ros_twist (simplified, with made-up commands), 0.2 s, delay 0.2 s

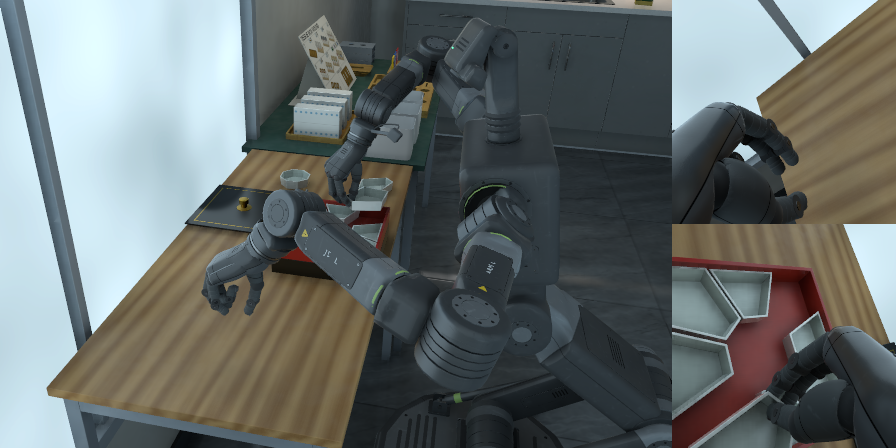R 377 -150 117, -12 -12 -99, 70 69 -17, 0, tips 15 40 125, 23 54 125, 6 52 126, -10 43 56, -22 42 51. L 466 373 166, 0 0 -100, -100 0 0, 23, tips 16 -28 125, 24 -66 125, 6 -66 125, -10 -41 66, -21 -39 59. Base. Camera 146 1173 797, 17 -86 -49, -98 -21 2

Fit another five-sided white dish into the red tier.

right_twist: {linear: {x: -0.002, y: 0.003, z: -0.002}, angular: {x: 0.00, y: 0.00, z: 0.00}}
right_gripper: {position: 0.000}
right_thumb: {thumb_x: 0.000, thumb_y: 0.000, thumb_z: 0.000}
right_index: {index_x: 0.000, index_y: 0.000, index_z: 0.000}
right_middle: {middle_x: 0.000, middle_y: 0.000, middle_z: 0.000}
right_ring: {ring_x: 0.000, ring_y: 0.000, ring_z: 0.000}
right_little: {little_x: 0.000, little_y: 0.000, little_z: 0.000}
left_twist: {linear: {x: 0.000, y: 0.000, z: 0.000}, angular: {x: 0.00, y: 0.00, z: 0.00}}
left_gripper: {position: 0.023}
left_thumb: {thumb_x: 0.000, thumb_y: 0.000, thumb_z: 0.000}
left_index: {index_x: 0.000, index_y: 0.000, index_z: 0.000}
left_middle: {middle_x: 0.000, middle_y: 0.000, middle_z: 0.000}
left_ring: {ring_x: 0.000, ring_y: 0.000, ring_z: 0.000}
left_little: {little_x: 0.000, little_y: 0.000, little_z: 0.000}
cmd_vel: {linear: {x: 0.000, y: 0.000}, angular: {z: 0.00}}
